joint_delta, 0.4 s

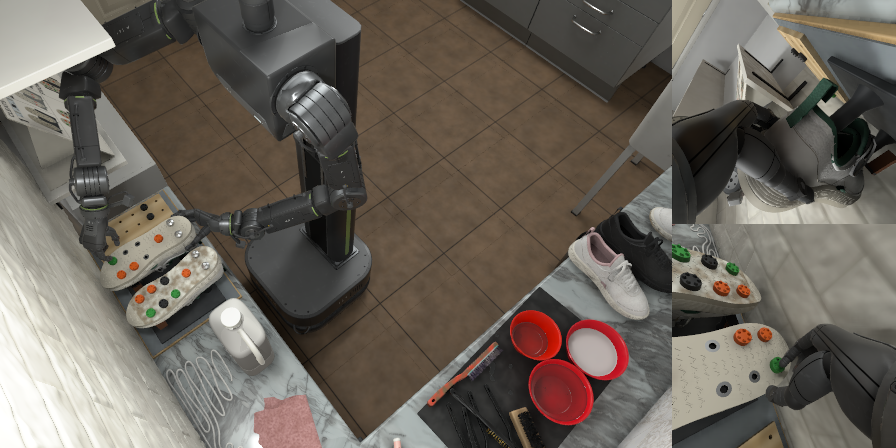R joints 73 32 -104 88 54 -37 41, 547 -61 185, -6 0 -100, 82 57 -5, 17, tips 12 19 104, 13 60 105, 6 37 62, -9 34 53, -18 33 48. L joints -17 5 -32 84 -16 27 -82, 390 -25 129, 100 -3 7, 4 100 -1, 70, tips 12 7 104, 18 -72 105, 4 -77 105, -10 -78 102, -23 -76 91. Torso joints 862. Base. Camera 463 710 1271, -32 -37 -87, -76 65 0

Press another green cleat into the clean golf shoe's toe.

R482492497479492513497501t500500500i500502500m500500500r500500502l500500501 L503500500499501497502485t499466502i499521497m500511499r501506500l500503501 B500500500
